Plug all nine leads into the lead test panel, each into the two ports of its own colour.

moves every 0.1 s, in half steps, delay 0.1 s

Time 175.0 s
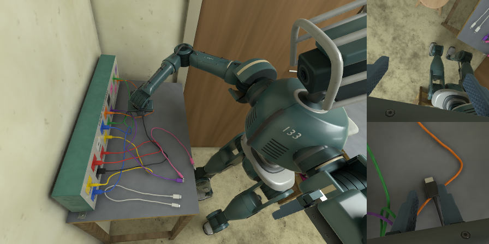C550 R474676407494588547599500513030e519610440 L558578253500600500466500594110e621555228

R500500500500500500500
R500500504
R499504520500490500500
R500510536500480500500
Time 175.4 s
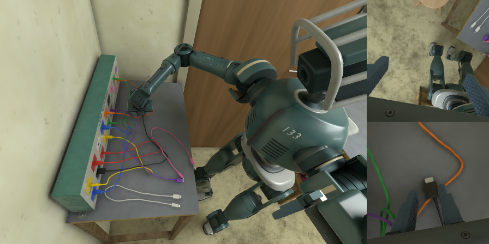C550 R474676408493588546599500514030e519610441 L558578253500600500466500594110e621555228

R500518534500480500500
R499526518500486500500
R498528506
R500526500
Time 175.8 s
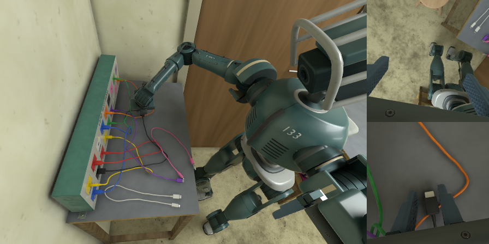C550 R474680413488588545597500526030e523611446 L558578253500600500466500594110e621555228

R502518492
R505512484
R505506478
R505504478e491498487
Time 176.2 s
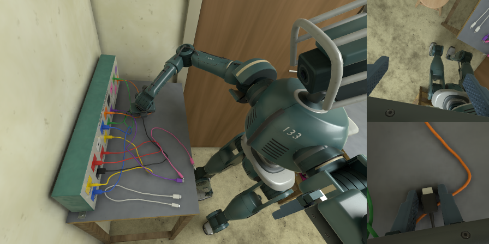C550 R474684411488588545597500526030e522612444 L558578253500600500466500594110e621555228

R505502484
R502502494
hold
R500502500500500500470
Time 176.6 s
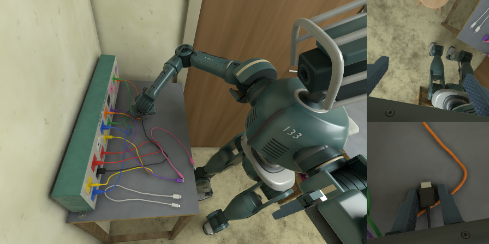C550 R475684409488588545597500526030e521612443 L558578253500600500466500594110e621554228

hold
hold
hold
hold
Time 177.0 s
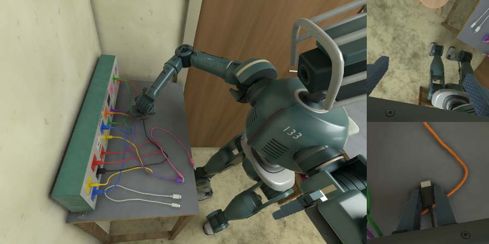C550 R475684409488588546597500526019e521612442 L558578253500600500466500594110e621554228

hold
R500502502500500500510
R500500502500500500506
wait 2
R500500498
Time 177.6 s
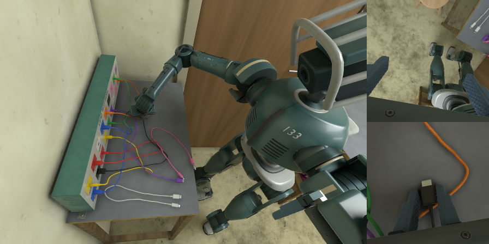C550 R475684409488588546597500526025e521612443 L558578253500600500466500594110e621554228

R500500494
R500500492
R500502494
hold
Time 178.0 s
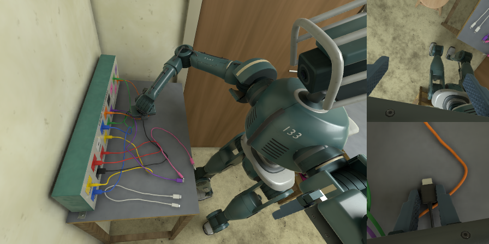C550 R475684408488588546597500526025e521612442 L558578253500600500466500594110e621554228

hold
R500502498500500500475
hold
hold
hold
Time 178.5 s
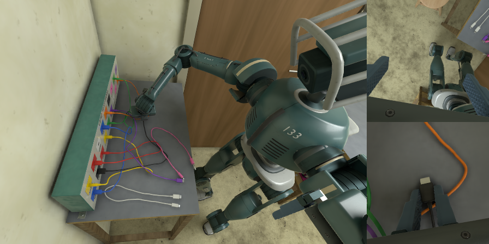C550 R475684408488588546597500526019e520612442 L558578253500600500466500594110e621554228

R500502500
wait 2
R500478500500494500500
R498452500500486502500
R494424500500464502500
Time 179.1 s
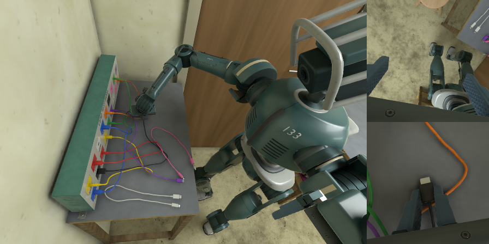C550 R475681408486588546596500529019e521612442 L558578253500600500466500594110e621554228

R492414500504442502500
R488416495504428502500
R482424493506424502500
R468438490504422504500
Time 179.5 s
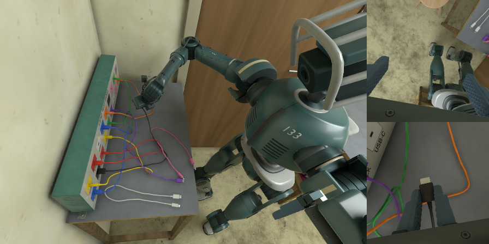C550 R473664407467587537576501565019e526606450 L558578253500600500466500594110e621554228

R455448487504420504500e534480534
R443458485504420504500e528482528
R435466484504422504500
R427480484502430504500
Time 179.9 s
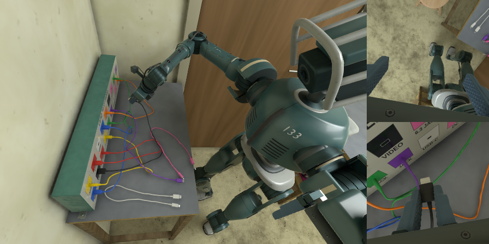C550 R463654404449585514529501596019e533602457 L558578253500600500466500594110e621554228

R425492486502440502500
R433506488502462502500
R448514491500482502500
R472512496500494500500
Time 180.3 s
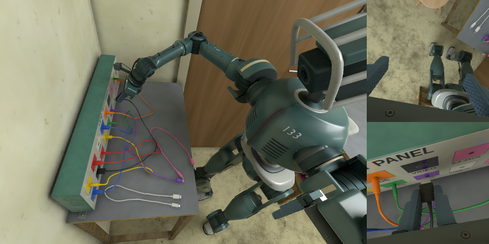C550 R449653401445583496493501600019e533601457 L558578253500600500466500594110e621554228

R490504499
hold
hold
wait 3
R502502500
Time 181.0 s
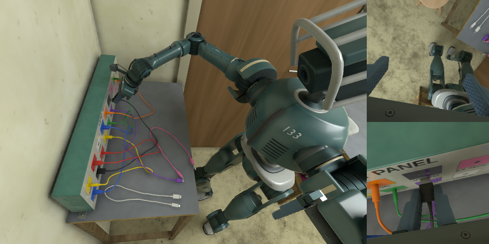C550 R446654401445583495492501600019e531602455 L558578253500600500466500594110e621554228

hold
hold
hold
R496500500500500508500
R494500500497500514500
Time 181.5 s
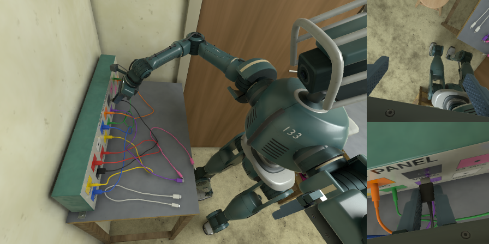C550 R447654401445583495492501600019e531602455 L558578253500600500466500594110e621554228

R492502500497500512500
R486500499
R480500497
R478498497
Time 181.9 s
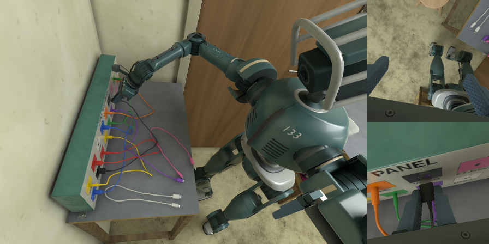C550 R445654401439579494492502600019e532603456 L558578253500600500466500594110e621554228

R476498499
R470498498
R470498498
R478500499
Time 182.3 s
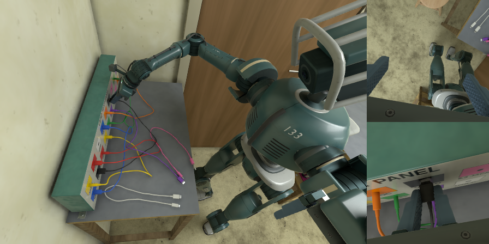C550 R443654401441580494492502600019e530603454 L559578253500600500466500594110e621554228

R486500499
R494500502
R498500500
R502500500
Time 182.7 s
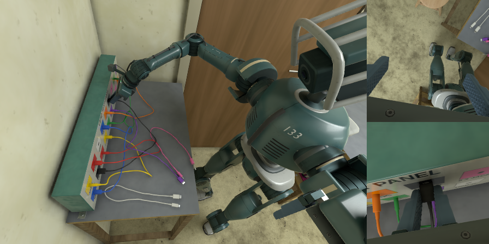C550 R442654401440580494492502600019e530603454 L558578253500600500466500594110e621554228

hold
R502498500
hold
hold
R502498500500502500510
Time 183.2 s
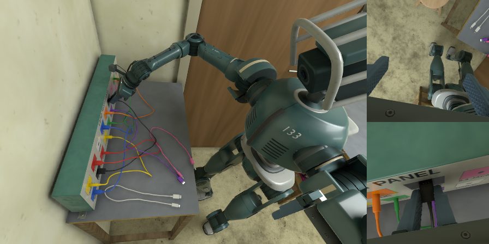C550 R442654401439579494492502600019e531603455 L558578253500600500466500594110e621554228

hold
hold
hold
R510490501
R530468504502500500500
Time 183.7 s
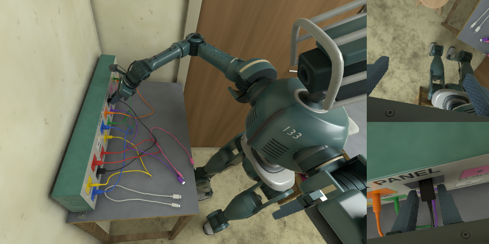C550 R443654401439579494493502600029e531603455 L558578253500600500466500594110e621554228

R556460497502496500495
R581470483500490500500
R598494461500478498500
R607514442502460496500
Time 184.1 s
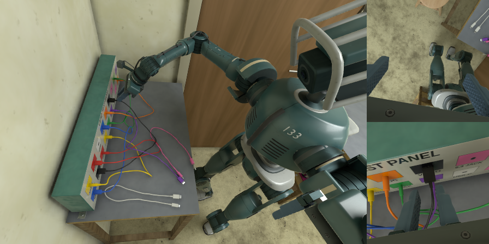C550 R454648400439579493489501599024e536602459 L558578253500600500466500594110e621554228

R614528428502440494500
R616534424502424492500
R612532426504416492500
R610532428504412492500
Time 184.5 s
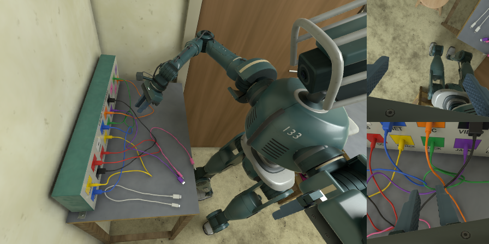C550 R476652386449581472453500588024e544602465 L558578253500600500466500594110e621554228

R606530430504412494500
R606530432506410494500e480500491
R608530430506410494500e463500480
R612528430506412496500e452502469
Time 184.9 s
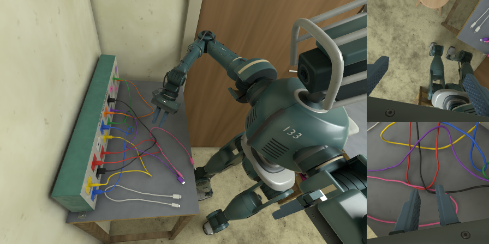C550 R499658372476584452410500544024e544603465 L558578253500600500466500594110e621554228

R616530428506418498500e440508459
R618530429506426500500e431512444
R610534434504440500500e431516438
R597540441502458500500
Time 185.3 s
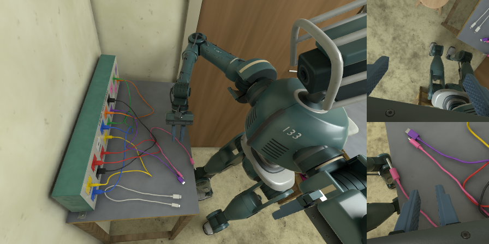C550 R522664357507587451401500486024e532604456 L558578253500600500466500594110e621555228

R575544456500476500500
R542546474
R519538491
hold
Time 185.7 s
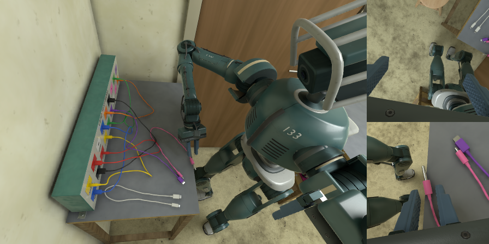C550 R538673347516587454406500466024e523609445 L558578253500600500466500594110e621554228

R500504500
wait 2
R500500500
R500502500
R500512496
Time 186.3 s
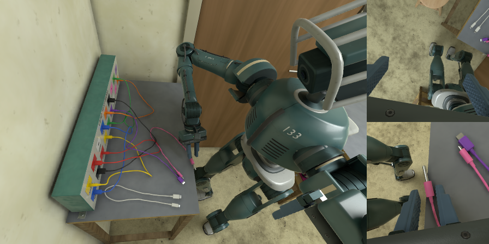C550 R538676347516587454406500467024e522611445 L558578253500600500466500594110e621554228

R500524492500498500500
R502530492
R502532494500498500500
R500526498
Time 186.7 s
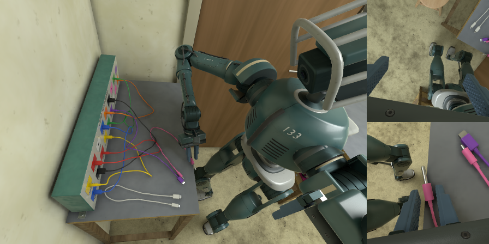C550 R539681346517587454406500466024e521613443 L558578253500600500466500594110e621554228

R500518500
R500508500
R500504500
hold
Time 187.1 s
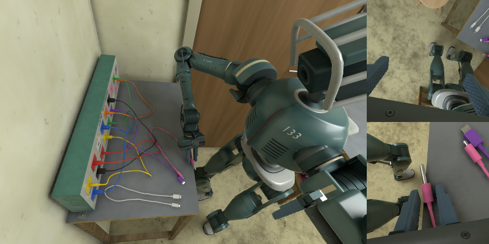C550 R539684346517587454406500465024e521615442 L558578253500600500466500594110e621554228

R500500500500500500491
hold
R502500500
hold
hold
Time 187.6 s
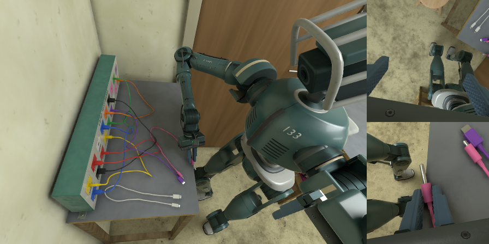C550 R539684346517587454406500465015e521615442 L558578253500600500466500594110e621554228

R500500500500500500485
hold
hold
hold
